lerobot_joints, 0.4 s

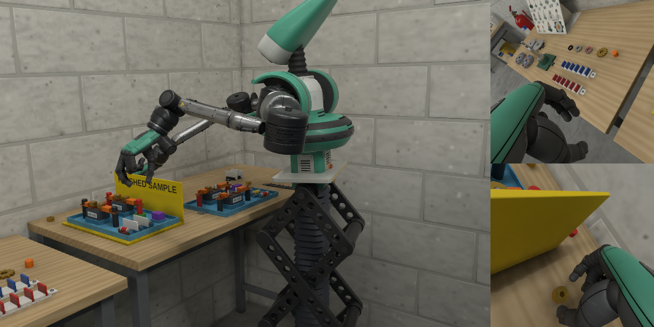R joints 87 2 -114 55 -115 41 -121, 622 58 37, 0 0 -100, 97 25 0, 24, tips 15 20 124, 15 74 126, 6 44 74, -10 40 66, -21 39 59. L joints 108 120 -96 134 58 -81 59, 312 499 223, 0 0 -100, -71 -71 0, 36, tips 15 -21 125, 23 -72 126, 7 -72 126, -10 -40 66, -22 -39 59. Torso joints 324. Base. Camera -405 1478 502, 38 -90 -20, -92 -38 -3
{"right_j1.pos": 87.3, "right_j2.pos": 2.1, "right_j3.pos": -114.3, "right_j4.pos": 55.2, "right_j5.pos": -114.6, "right_j6.pos": 41.2, "right_j7.pos": -121.1, "right_grip.pos": 25, "right_thumb_x.pos": 14.5, "right_thumb_y.pos": 20.1, "right_thumb_z.pos": 124.2, "right_index_x.pos": 15.0, "right_index_y.pos": 74.0, "right_index_z.pos": 125.7, "right_middle_x.pos": 6.4, "right_middle_y.pos": 43.5, "right_middle_z.pos": 73.9, "right_ring_x.pos": -9.7, "right_ring_y.pos": 40.1, "right_ring_z.pos": 66.2, "right_little_x.pos": -21.2, "right_little_y.pos": 39.1, "right_little_z.pos": 59.4, "left_j1.pos": 107.8, "left_j2.pos": 120.2, "left_j3.pos": -96.2, "left_j4.pos": 134.3, "left_j5.pos": 57.8, "left_j6.pos": -80.8, "left_j7.pos": 59.2, "left_grip.pos": 37, "left_thumb_x.pos": 14.8, "left_thumb_y.pos": -21.2, "left_thumb_z.pos": 124.6, "left_index_x.pos": 23.5, "left_index_y.pos": -72.0, "left_index_z.pos": 125.6, "left_middle_x.pos": 6.6, "left_middle_y.pos": -72.4, "left_middle_z.pos": 125.8, "left_ring_x.pos": -9.9, "left_ring_y.pos": -40.4, "left_ring_z.pos": 65.8, "left_little_x.pos": -21.6, "left_little_y.pos": -39.0, "left_little_z.pos": 59.4, "t1.pos": 324.4, "forward.pos": 0.0, "left.pos": 0.0, "turn_left.pos": 0.0}

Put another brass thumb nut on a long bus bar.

{"right_j1.pos": 86.0, "right_j2.pos": 1.1, "right_j3.pos": -114.6, "right_j4.pos": 53.4, "right_j5.pos": -115.1, "right_j6.pos": 40.4, "right_j7.pos": -120.9, "right_grip.pos": 24, "right_thumb_x.pos": 14.6, "right_thumb_y.pos": 19.9, "right_thumb_z.pos": 124.2, "right_index_x.pos": 14.9, "right_index_y.pos": 73.7, "right_index_z.pos": 125.6, "right_middle_x.pos": 6.4, "right_middle_y.pos": 43.5, "right_middle_z.pos": 74.0, "right_ring_x.pos": -9.7, "right_ring_y.pos": 40.2, "right_ring_z.pos": 66.2, "right_little_x.pos": -21.4, "right_little_y.pos": 39.6, "right_little_z.pos": 59.0, "left_j1.pos": 107.8, "left_j2.pos": 120.2, "left_j3.pos": -96.2, "left_j4.pos": 134.3, "left_j5.pos": 57.8, "left_j6.pos": -80.7, "left_j7.pos": 59.2, "left_grip.pos": 37, "left_thumb_x.pos": 15.0, "left_thumb_y.pos": -20.9, "left_thumb_z.pos": 124.6, "left_index_x.pos": 23.4, "left_index_y.pos": -72.0, "left_index_z.pos": 125.6, "left_middle_x.pos": 6.6, "left_middle_y.pos": -72.8, "left_middle_z.pos": 125.8, "left_ring_x.pos": -10.0, "left_ring_y.pos": -40.1, "left_ring_z.pos": 65.2, "left_little_x.pos": -21.6, "left_little_y.pos": -39.1, "left_little_z.pos": 59.6, "t1.pos": 324.4, "forward.pos": 0.0, "left.pos": 0.0, "turn_left.pos": 0.0}
